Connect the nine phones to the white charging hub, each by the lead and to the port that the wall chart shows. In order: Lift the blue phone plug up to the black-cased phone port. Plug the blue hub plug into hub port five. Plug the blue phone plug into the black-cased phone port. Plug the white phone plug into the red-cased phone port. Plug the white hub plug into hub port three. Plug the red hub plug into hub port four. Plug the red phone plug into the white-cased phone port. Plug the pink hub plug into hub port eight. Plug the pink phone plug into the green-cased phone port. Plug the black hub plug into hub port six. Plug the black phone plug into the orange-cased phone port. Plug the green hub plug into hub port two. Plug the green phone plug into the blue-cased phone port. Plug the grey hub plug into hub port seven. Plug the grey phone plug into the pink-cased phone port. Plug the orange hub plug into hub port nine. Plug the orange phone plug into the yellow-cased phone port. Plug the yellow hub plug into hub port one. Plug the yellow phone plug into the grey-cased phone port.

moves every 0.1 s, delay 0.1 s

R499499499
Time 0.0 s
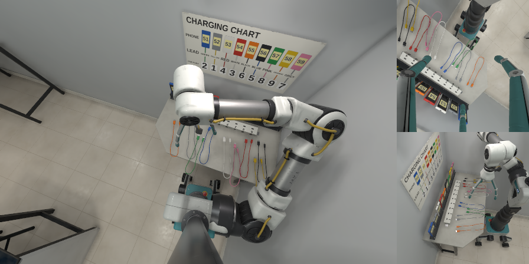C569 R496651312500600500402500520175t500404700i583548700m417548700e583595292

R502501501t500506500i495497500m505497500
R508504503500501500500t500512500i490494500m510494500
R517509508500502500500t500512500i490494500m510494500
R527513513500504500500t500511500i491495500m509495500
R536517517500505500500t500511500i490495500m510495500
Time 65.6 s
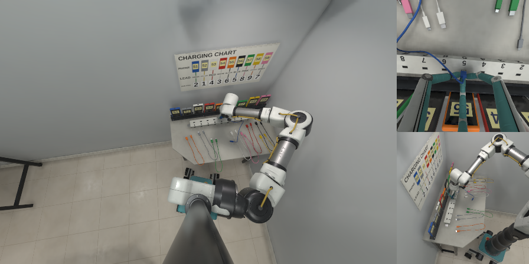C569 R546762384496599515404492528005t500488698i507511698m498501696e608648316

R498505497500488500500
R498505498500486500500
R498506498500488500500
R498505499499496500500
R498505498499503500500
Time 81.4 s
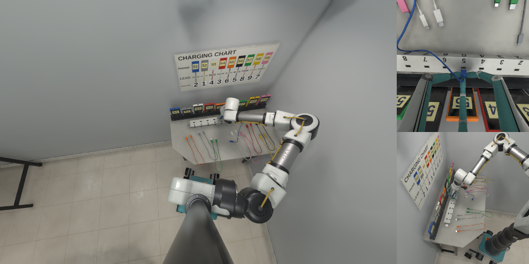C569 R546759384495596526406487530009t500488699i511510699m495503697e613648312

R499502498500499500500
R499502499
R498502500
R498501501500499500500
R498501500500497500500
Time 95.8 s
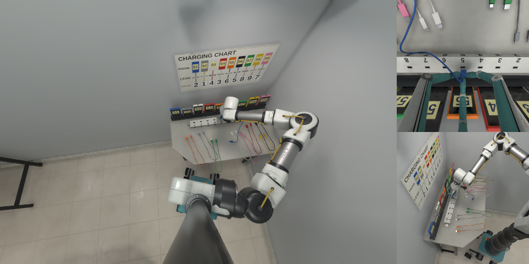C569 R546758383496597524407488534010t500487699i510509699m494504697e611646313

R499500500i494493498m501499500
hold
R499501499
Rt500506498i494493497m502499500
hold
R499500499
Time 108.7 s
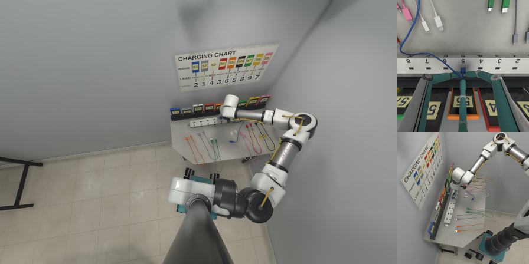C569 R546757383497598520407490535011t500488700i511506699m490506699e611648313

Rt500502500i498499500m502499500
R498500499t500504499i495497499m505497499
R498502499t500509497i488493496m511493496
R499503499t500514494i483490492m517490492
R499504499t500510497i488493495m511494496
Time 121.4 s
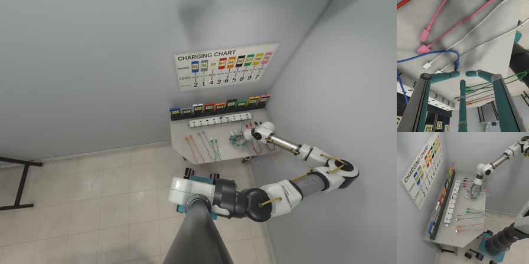C569 R565767337450586505441470425018t500484700i513507700m487507700e643658266

hold
R499499499
hold
hold
hold
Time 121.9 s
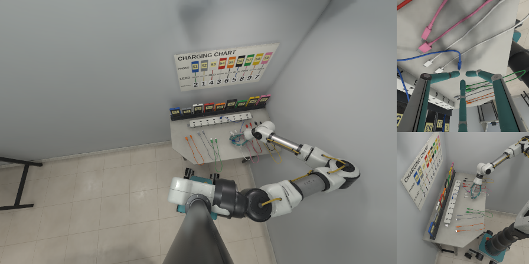C569 R565766337450586504441470425018t500484700i513507700m487507700e643658266

hold
hold
hold
hold
hold
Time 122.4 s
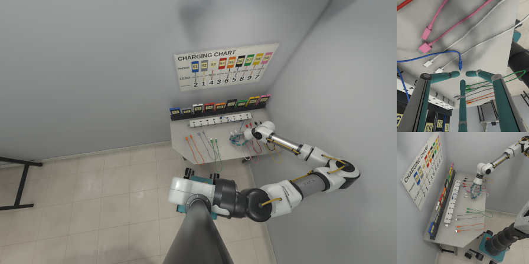C569 R565766337450586504441470425018t500484700i513507700m487507700e643658266

hold
R499496499499500494500
R499493500499501488500
R499488501498502477500
R500484502498503470500e488483533
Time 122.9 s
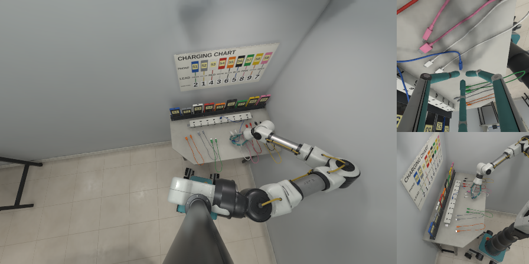C569 R565766337454589504440472425018t500484700i513507700m487507700e643657267

R500484503498504470500
R500487503499503477500
R500493501500502487500
hold
R500498499500500498500
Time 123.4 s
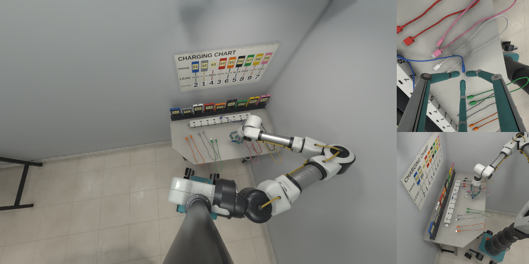C569 R568762338489599503430494429018t500484700i513508700m487507700e638652280

R499499499
hold
R499500499500500501500t500502500i499499500m501499500
R500503498500499508500t500504499i495497498m506497498
R503507498500498515500t500502500i499500500m501500500
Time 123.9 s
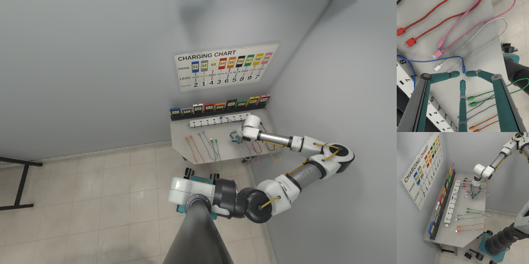C569 R568761338490599503430495429017t500485700i513507700m487507700e638652280

R505510498500498522500
R507512498500498525500i502501501m498501501
R506512498501498526500
R506512499501497525500
R505513499501497523500
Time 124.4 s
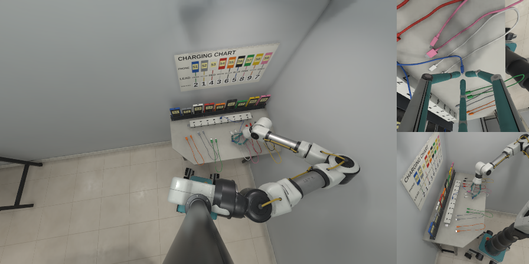C569 R569766337461592502437475427014t500487700i512507699m488507700e642656269

R504514499501498521500
R502514499501499514500
R500512499e499507502
R498508499
R498506499
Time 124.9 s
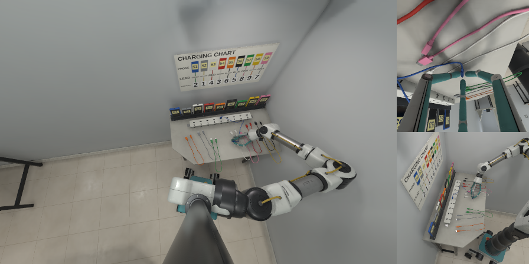C569 R569771337438579501448460425014t500487700i512507699m488507700e643662266

R498503499
Rt500499500
R498501498500500500500
Rt500497501
hold
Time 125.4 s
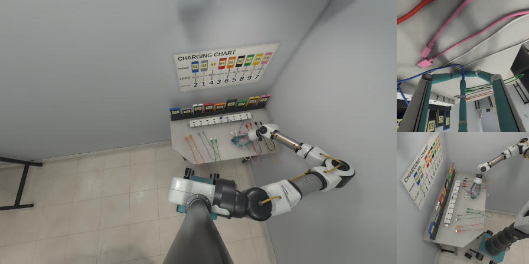C569 R569772338438579502448460425013t500488699i512507699m488507700e643662267

hold
Rt500503501i496498500m504498500
Rt500502499i495497498m505497498
Rt500507498i489494496m511494496
Rt500507497i488493495m512493495
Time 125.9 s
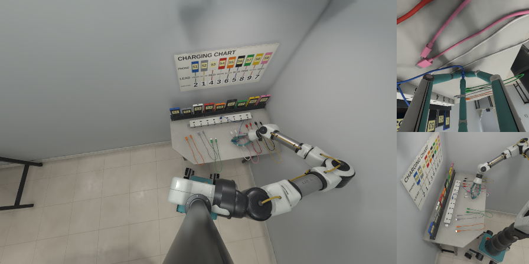C569 R569772338438578502448460425009t500490699i510506699m490506699e643662267

Rt500504499i494496498m507496497
Ri495496498
R499497499
R499493499m507495497
R499486499501499496500
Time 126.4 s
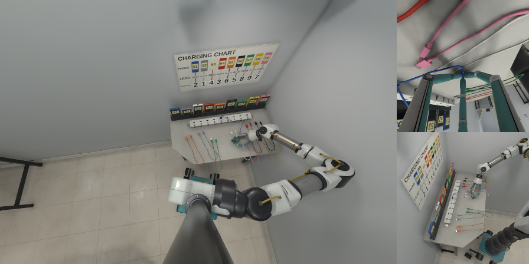C569 R569773337438578502448460425006t500491698i508505699m491505699e643662267

R497477499504499490500
R496475498505499488500
R496482499
R498492499
hold
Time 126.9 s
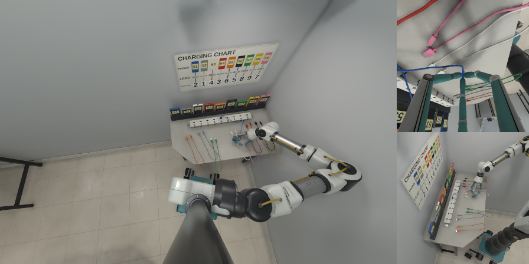C569 R569766337447585505445469422006t500491698i508505698m491504699e644658264

hold
hold
R499503498501499502500i497496499m505497498
R499508498502499504500t500503499i498496499m504498498
R500514498504499506500t500502499i498497499m504498499
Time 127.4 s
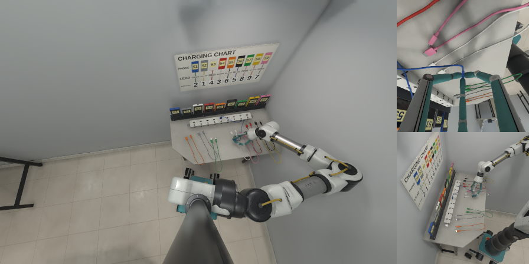C569 R569765337447585505445470422006t500491698i508505699m492504699e644658263

R501516498505500506500m503498499
R500515498504500505500m502498499
R500512499503500504500
R499508500i498498499e499503503
R499506499t500502500
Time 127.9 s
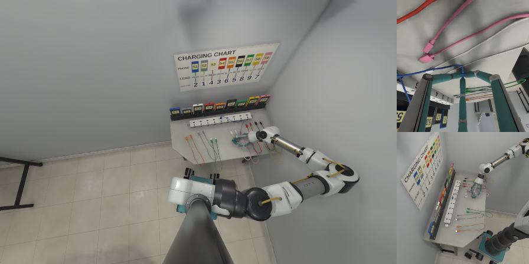C569 R569772337440580508448469420007t500490698i509504699m492504699e644662262

R498504499
R498504498
R498504499i497496499m504497499
Rt500502499i497495498
R498504498
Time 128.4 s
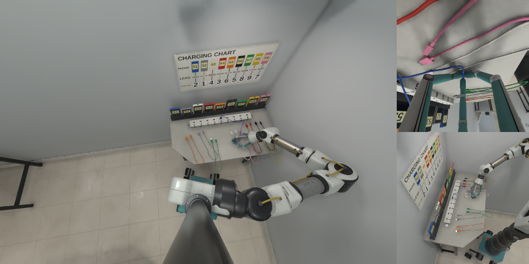C569 R569773338439579509449470420006t500491698i508506699m491505698e644662263

Ri497494499
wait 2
R498503498t500505499i494492497m509494497
R498502498i493491496m510493496
R498501498
R498499498t500505498
R499495498t500506498
R499491499
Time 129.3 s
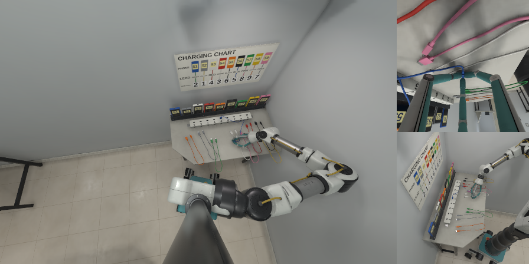C569 R569773338439579509449469420005t500491698i508504698m492504698e644662263

R498484499499501496500t500505499i494495498m507496498
R497480499499500493500t500504499i495496499m504498499
R497483499499500493500i495496498
hold
hold
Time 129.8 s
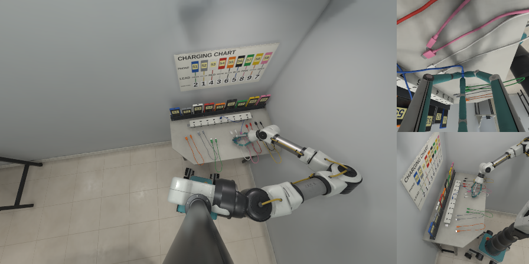C569 R569767337444582508447472420006t500490699i509504699m492504699e644659261

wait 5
R498499499
hold
hold
R499503498501500505500m503497499
R501508498501500510500t500503499i496497499m502498499
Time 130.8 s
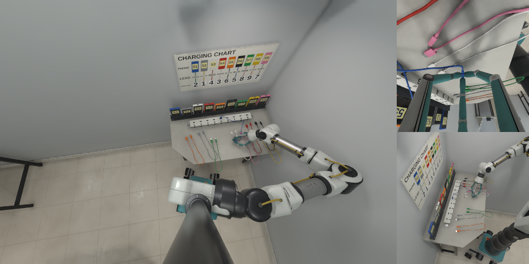C569 R569767337444582508447472420006t500490699i509504699m492504699e645659261

R503513498502500514500i497497499m501498499
R503514498502500515500m501499499
R501512499502500511500
R500508499t500502499i498498499
Rt500501500i499499500m501500500
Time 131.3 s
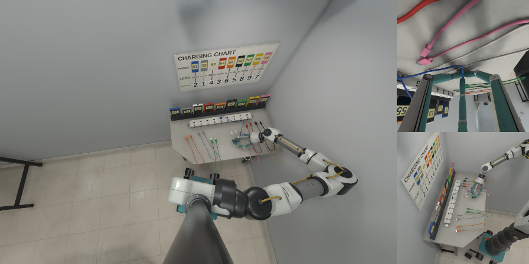C569 R569772337430571510452464420006t500490699i509504699m492504698e644664260

Rt500499500i501500500m499500500
R500499499t500499500i501500500m499501500
R502499498t500499500i501500500m498501500
R503499498i501500500
R503499498e500498500
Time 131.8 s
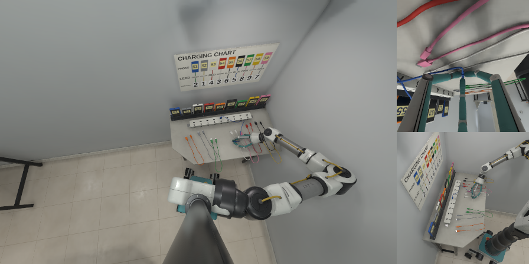C569 R570772337430571510453464419009t500489699i510505699m491505699e644665260

hold
hold
hold
hold
Rt500497500i503501500m498501500
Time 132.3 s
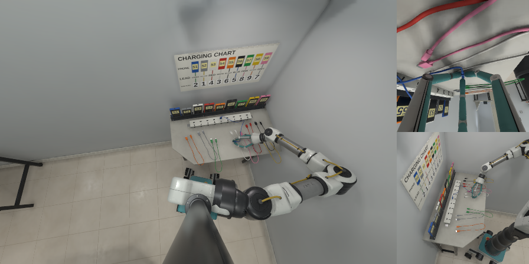C569 R570773337430571510453464420010t500489699i510505699m490505699e644665261

R499498500
R500498499t500497500i504501500
R501498499
R502499499
R503499499
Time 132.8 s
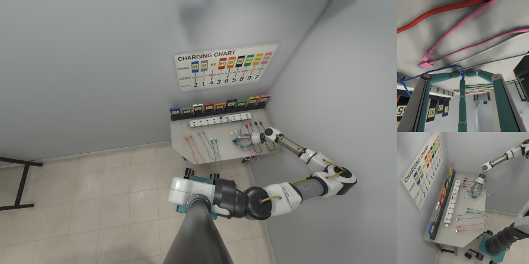C569 R571773337430571510453464419015t500486699i513506699m488506699e644664260

Rt500501500
hold
Ri501500501
hold
hold
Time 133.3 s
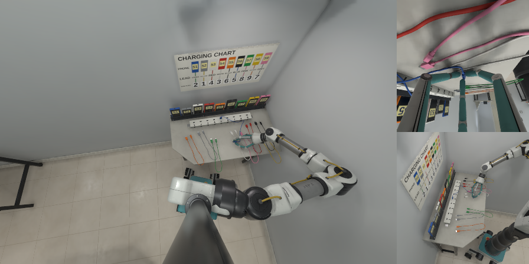C569 R572773337430571510452464420014t500487699i513507699m488506699e644665260

R498500498t500498501i500501501m500501501
Rt500503500i495498499m505498499
R498501498t500507497i489494496m510495496
R499502499t500509497i488493495m511494495
Rt500506499i493495498m507496498
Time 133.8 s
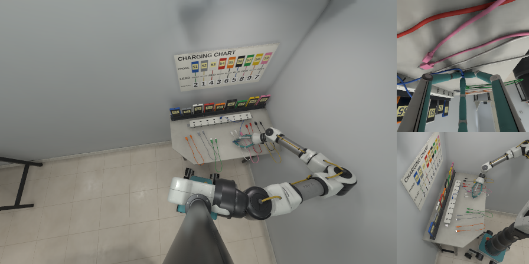C569 R572773336430571510453464419005t500490697i508505698m493504697e644665260

R499500500t500503500i494496498m505497499
R499496499t500504499i493495497m506496498
R498491499500500498500t500505498i492494496m507495497
R497481499499500493500i491494496
R496475500498500488500t500502499i495496498m501499500
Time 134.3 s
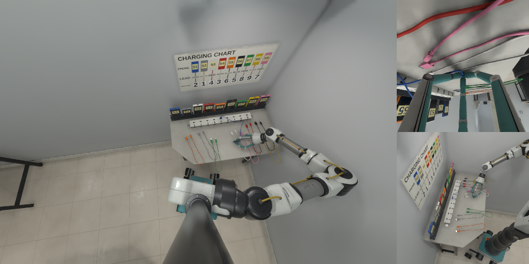C569 R572772336431571510452465420003t500491698i508505698m496503696e644664259

R496478500499500489500t500503499i494496498m503498500
hold
hold
R499499499500500499500
hold
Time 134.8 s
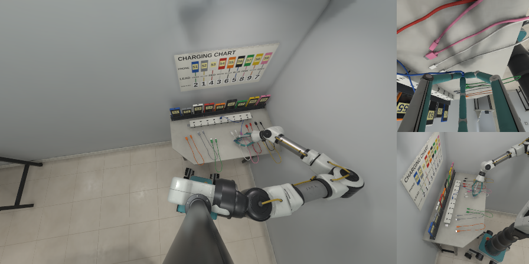C569 R572766336439579509449469420003t500491698i507505698m496502697e645660258

hold
hold
R498493504498506498500
R497486510495512496500e500489503
R494475520491523492500e499484507
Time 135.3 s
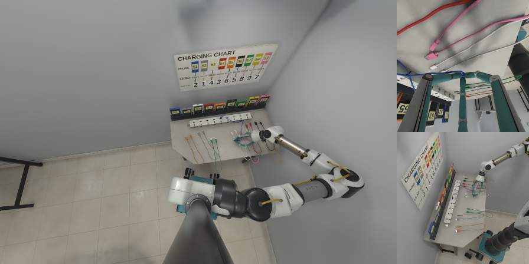C569 R572766337440580510446469422003t500491698i507505698m496502697e645660257

R492467528488531489500i495496498m502499499e498481512
R490461533488538487500
R490458536488541487500
R489457537490545488500e493492526
R489456540493548489500e488491534
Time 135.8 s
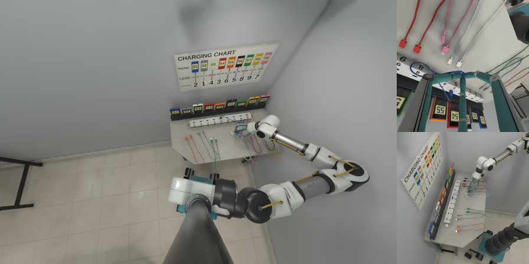C569 R570750353465591521409472469003t500491698i507505698m496502697e643651266

R489457541495548490500
R489458542498546490500
R489466543498537492500
R489477545497525494500
R491486547495514497500
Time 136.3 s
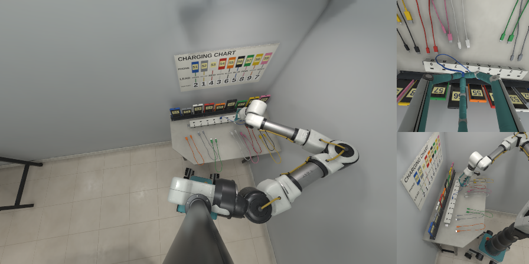C569 R569736369492596528405484526003t500491698i507506698m496502697e637647282

R492492547494506498500e470488542
R492495547494502499500
R492496545494500498500
R492496539495500499500
R493497530497500499500
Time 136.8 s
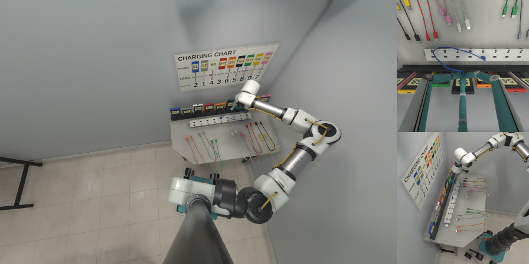C569 R566733389497598520407490535003t500491698i507506698m496502697e623642301

R496498517498500499500
R498498507
hold
hold
hold
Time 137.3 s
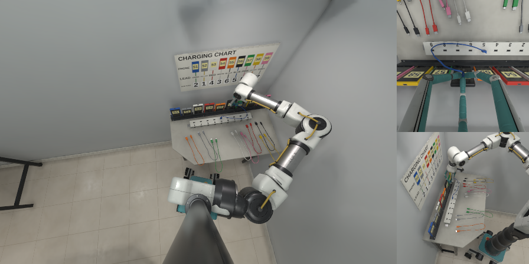C569 R565732395498599517407492535003t500491698i507506698m496502697e617642307

hold
hold
R498499504
R497499509t500503500i496496499m501500500
R497499513500500501500t500502500
R497499513i497497499
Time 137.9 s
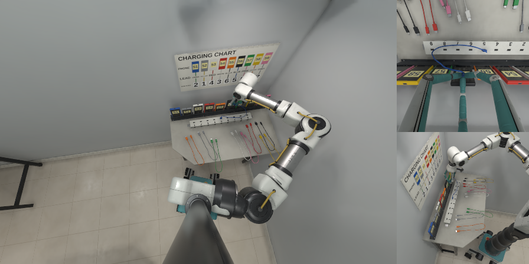C569 R565733396498599517407492535003t500491698i507506699m495502697e616642308

R498497510501500501500m501500500
R497495506503500500500
R498494503505500500500
R498495502506500500500t500503499
R499495501507500501500e510500491
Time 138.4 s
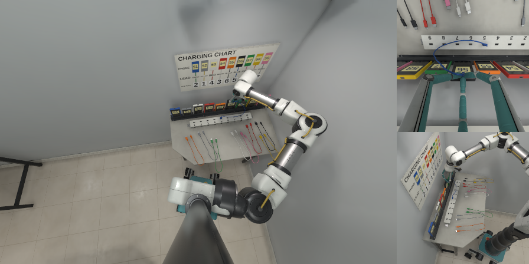C569 R565731401497598520407490535003t500490699i507506699m496503698e615643309

R499496501508500501500e511500490
R499496501510500502500e514501487
R499496500511500502500
R498496500512500502500
R498497500513500502500
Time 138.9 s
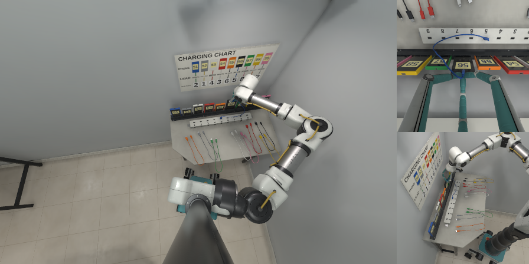C569 R564731402495595531407484533003t500490699i508505699m496503697e619643305

R499499498514500502500
R499500497513500502500
R499500496509500502500i497498499m501499500
Rt500501500
Rt500498501i500500501m499501501
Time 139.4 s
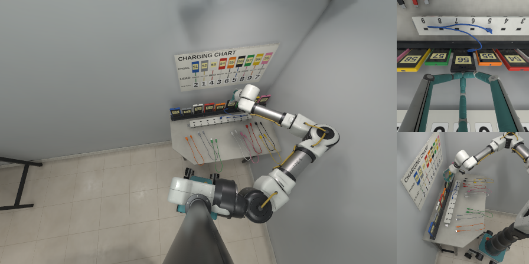C569 R564730403492587548408476530001t500492698i506503698m495503698e626647299

Rt500502500i495497499m504498499
Rt500499501i502501501m497502501
hold
hold
hold
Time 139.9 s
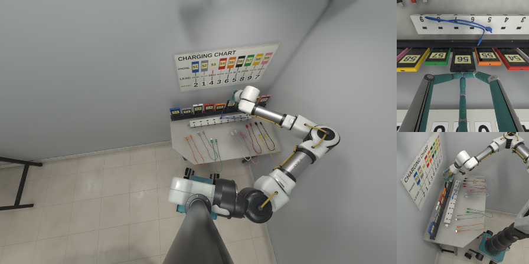C569 R564730403492587549408475529004t500491699i507504699m492504699e626648298

hold
hold
hold
hold
R498498494t500499500i501501500m499501500
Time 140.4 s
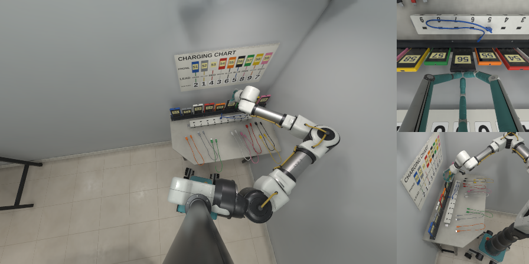C569 R564730403492587549408475529005t500491699i508504700m492504699e626648298

R497498487t500494500i505504500m495503500
R495499478t500494500
R492501471i504502500
R487508471
R482516474499500499500
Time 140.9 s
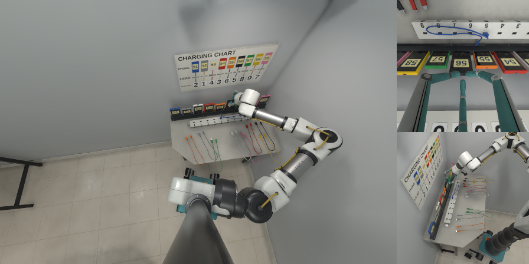C569 R563730398492587549408475529017t500485699i513508700m487507699e629648295

R477522478498500499500
R475524481
R475525483498500500500e494511508
R477524484
R481520487
